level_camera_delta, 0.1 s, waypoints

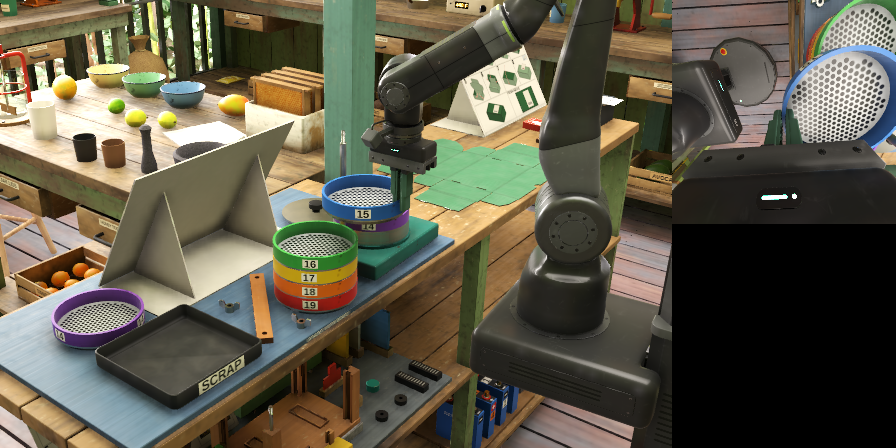R 116 579 1332, 1 100 1, -81 0 59, 4. Camera 796, 0 42 91, 100 0 0

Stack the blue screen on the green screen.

R433500486499502501496
